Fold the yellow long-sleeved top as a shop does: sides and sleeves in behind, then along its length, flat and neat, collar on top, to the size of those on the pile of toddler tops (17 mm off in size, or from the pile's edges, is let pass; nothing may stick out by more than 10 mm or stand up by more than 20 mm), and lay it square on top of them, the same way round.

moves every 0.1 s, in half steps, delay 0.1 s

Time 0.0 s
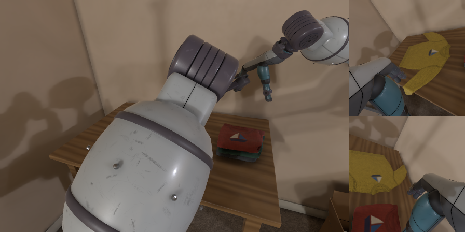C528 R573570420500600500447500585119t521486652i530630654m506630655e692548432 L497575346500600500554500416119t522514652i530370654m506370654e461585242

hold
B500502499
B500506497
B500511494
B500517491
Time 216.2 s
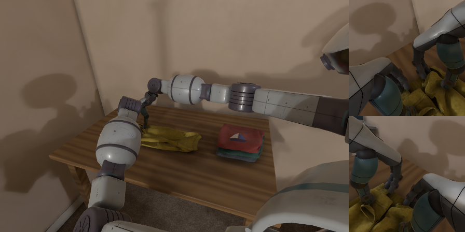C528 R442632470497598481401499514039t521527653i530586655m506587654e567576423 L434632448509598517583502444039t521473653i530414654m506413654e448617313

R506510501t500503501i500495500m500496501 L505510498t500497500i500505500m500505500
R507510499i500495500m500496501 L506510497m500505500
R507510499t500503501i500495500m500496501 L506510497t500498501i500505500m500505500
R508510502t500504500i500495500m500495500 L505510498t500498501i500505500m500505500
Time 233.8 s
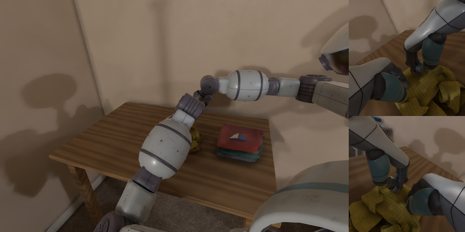C528 R506627445498599486401500514000t524589631i529597655m506588655e646577436 L498627424509599511574500432000t521407623i531404655m506411654e456627315

R532500487t499505496e532492495 L532502487t501493491e505502507
R534498487t502506493e538494493 L535500485
R536498488t508509489e536496492 L534498487t503493491
R532498487t513510487e532498492 L533496488
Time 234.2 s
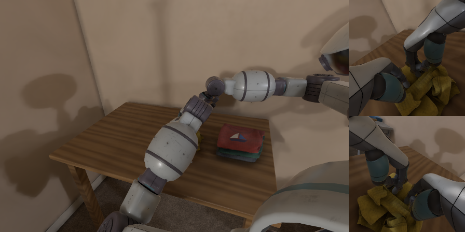C528 R514627442498599487401500514000t523590629i530595655m506588655e654575435 L505627421509599511573501432000t521406621i531405655m506411654e458628316

R526496489t513511485e526496494 L527496492t503493491
R520494492 L522496493t503493491
R514496494t508510488 L514498494
R510498498t504511486 L509498496t503492490
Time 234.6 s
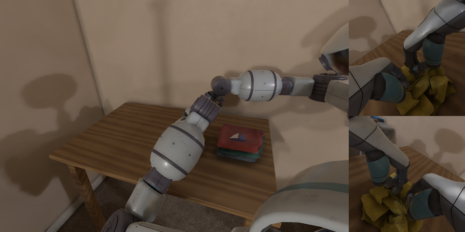C528 R518626440498599487401500514000t535591626i532598655m506588655e658575434 L510626420509599511573501432000t521405621i531405655m506411654e460629318

Rt492508490
R501500498t487506495
Rt489505497
R500500500t494504498
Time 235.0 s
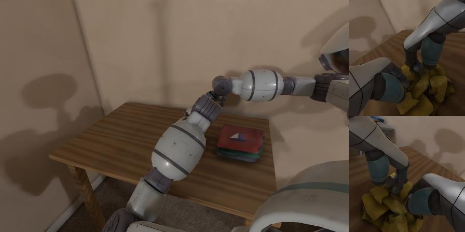C528 R519626440498599486401500514000t526590627i529598655m506588655e659575433 L511626420509599511573500432000t521405621i531405655m506411654e460629318

Rt497502499
Rt497501500
R500498500
Rt498502499
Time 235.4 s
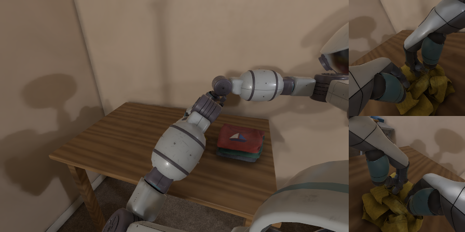C528 R519626440498599486401500514000t523589629i530596655m506588655e659575433 L511626420509599511573500432000t521405621i531405655m506411654e460629318

Rt498502499
Rt498503499
Rt500504497
Rt507507493
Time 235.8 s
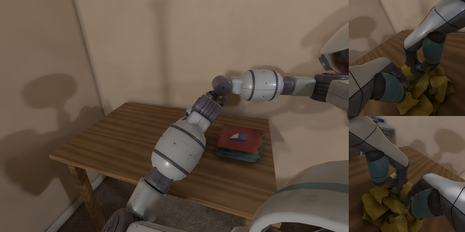C528 R519625440498599486401500514000t520591629i530594655m506588655e659575433 L511626420509599511573500432000t521405621i531405655m506411654e460629318

Rt513508489
Rt514509487
Rt513510485
Rt511511486
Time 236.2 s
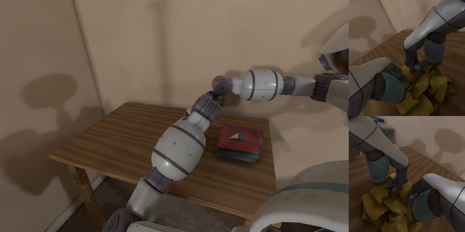C528 R519625440498599486401500514000t529591627i532597655m506588655e659575433 L511626420509599511573500432000t521405621i531405655m506411654e460629318

Rt507511485
Rt492509491
Rt487506495
Rt488505497
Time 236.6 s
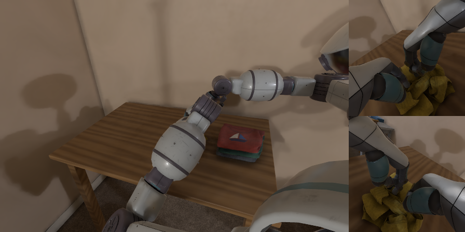C528 R519625440498599486401500514000t530591625i529599655m506588655e659575433 L511626420509599511573500432000t521405621i531405655m506411654e460629318

Rt494504498
Rt497502499
Rt497502500
Rt496502500
Rt495502499
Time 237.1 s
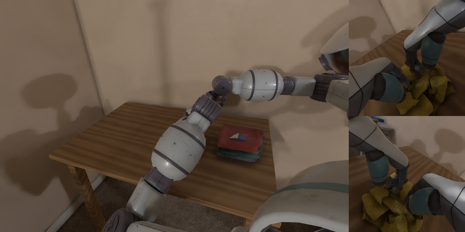C528 R519625440498599486401500514000t525590628i530597655m506588655e659575433 L511626420509599511573500432000t521405620i531405655m506411654e460629318

Rt496502499
Rt497502500
Rt499503499
Rt502504497
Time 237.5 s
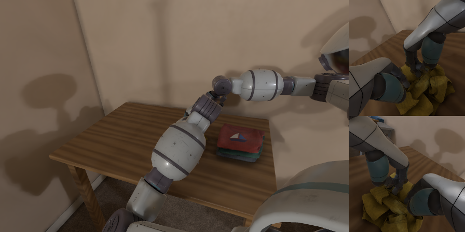C528 R519625440498599486401500514000t520590629i530593655m506588655e659575433 L511626420509599511573500432000t521405620i531405655m506411654e460629318

Rt509506493
Rt514508489
Rt514509487
Rt513510486
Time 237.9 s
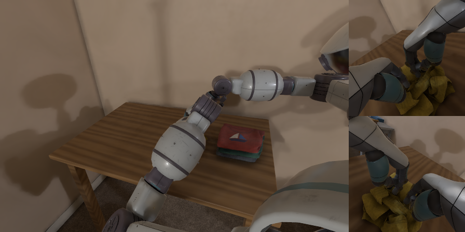C528 R519625440498599486401500514000t524591628i532594655m506589655e659575433 L511626420509599511573500432000t521405620i531405655m506411654e460629318

hold
Rt508511485
Rt493509490
Rt488506494
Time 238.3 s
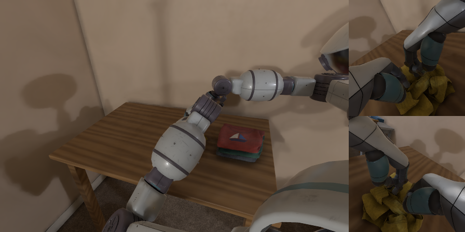C528 R519625440498599486401500514000t536592624i531599655m506589655e659575433 L511626420509599511573500432000t521405620i531405655m506411654e460629318

Rt489505496
Rt494504497
Rt498503498
Rt498503499
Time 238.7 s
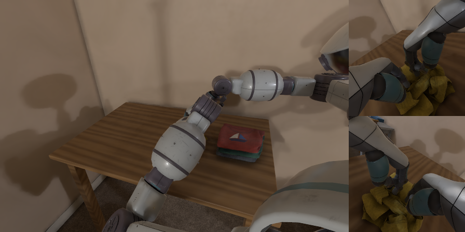C528 R519625440498599486401500514000t526590627i529597655m506589655e659575433 L511626420509599511573500432000t521405620i531405655m506411654e460629318

Rt497503499
Rt496503499
Rt497502499
Rt498502499
Rt499502499
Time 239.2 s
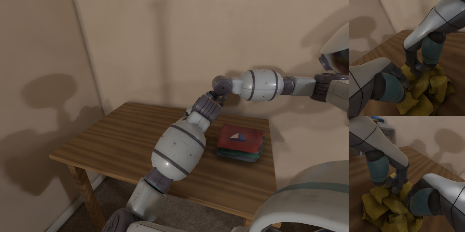C528 R519625440498599486401500514000t521590629i530594655m506589655e659575433 L511626420509599511573500432000t521405620i531405655m506411654e460629318

Rt501503498
Rt505506494
Rt511508490
Rt514509487
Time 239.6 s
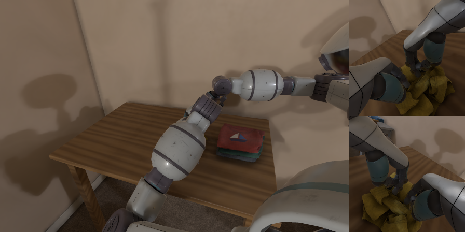C528 R519625440498599486401500514000t523591627i531594655m506589655e659575433 L511626420509599511573500432000t521405620i531405655m506411654e460629318

Rt513510486
Rt511511485
Rt507511484
Rt493509491
